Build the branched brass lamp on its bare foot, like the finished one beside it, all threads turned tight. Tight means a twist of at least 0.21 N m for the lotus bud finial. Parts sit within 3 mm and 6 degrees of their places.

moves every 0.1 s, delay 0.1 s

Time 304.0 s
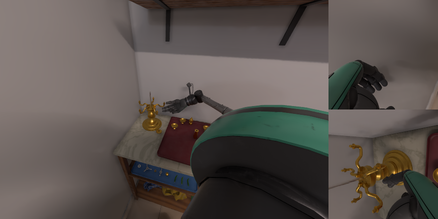C535 R503601401406501465480581555096t515488623i524605625m506606626r490540566l478539560e579570323 L415657232500600494569496427039t515480624i521426625m504426626r488425622l472424609e481598150 E454534

R514503491504501492500t500515502i500489501m500490500
R521503486505501489500t499515501i500489500m500489500e523490484
R526503482507501486500t499510500i500493499m500489500e525494477
R531505479509502482500t500509499i500493499m500489499e527496471
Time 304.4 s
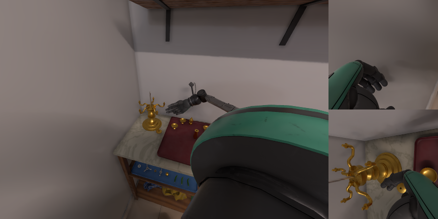C535 R510603397407515468491579560075t515504625i523592626m506595626r490540566l478539560e585567319 L415657232500600494569496427039t515480624i521426625m504426626r488425622l472424609e481598150 E454534

R535506476510502480500t500511500i500489500m500489500
R537506475511502479500t500512500i500489500m500488500
R537506475511502478500t500504500i500489500m500488500e520506462
R537506475511502478500t500502500i500495500m500495500e513515461
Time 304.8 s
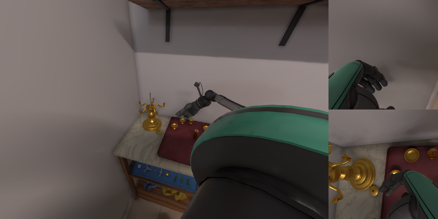C535 R525607388415546476516568572049t515516625i523580626m506580626r490540566l478539560e596566305 L415657232500600494569496427039t515480624i521426625m504426626r488425622l472424609e481598150 E454534

R537508476511503478500t500502500i500496500m500496500e505524460
R534510479511503479500t500503500e502522463
R531513482510502479500i500497500m500497500e501517467
R528517485510502478500t501507499i500495499m500496499r500500498l500500498e497517471
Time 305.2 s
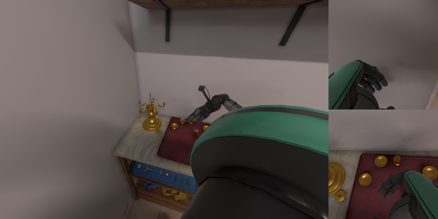C535 R542611379433574489538546580042t515518625i523575626m506575625r490540566l478539560e600573289 L415657232500600494569496427039t515480624i521426625m504426626r488425622l472424609e481598150 E454534

R524518489510503478500t500501500i501500500m501500500r500500501l501500500e494518474
R520519491510503479500i500502500m500501500r500500501e496512478
R518519493509502481500m500502500e495511481
R515517495508501484500e493513484
